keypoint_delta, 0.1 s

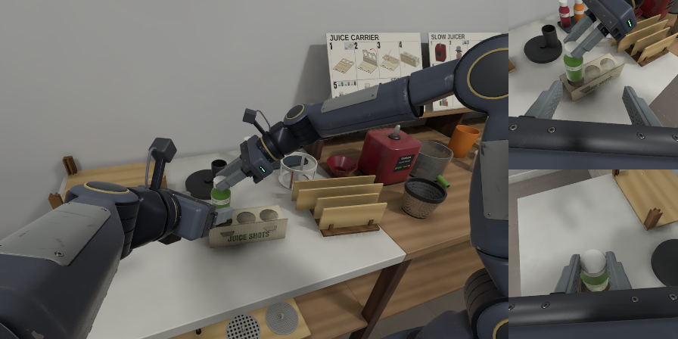R -56 386 520, -77 63 -8, -10 1 99, 33. L -72 336 377, 35 55 76, 91 0 -42, 80. Base. Camera 569, 3 56 83, 100 -5 0

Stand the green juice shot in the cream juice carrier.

R501508501497502534503501469 L500500500 B500500500
